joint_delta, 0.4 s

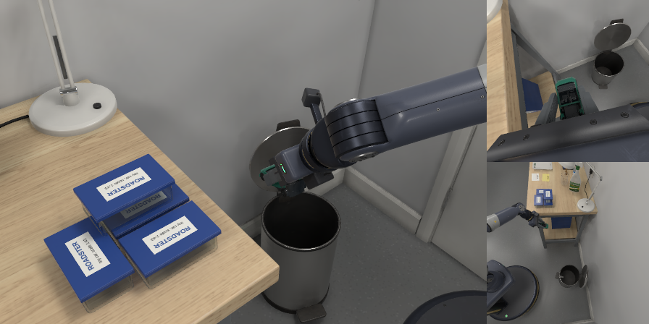R joints -10 29 79 -38 56 78, 609 -14 902, 42 -44 -79, -76 -65 -4, 41. Torso joints 324. Camera 601 597 1462, 9 -75 -66, -99 -12 0

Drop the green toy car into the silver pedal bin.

R591535573509377492490
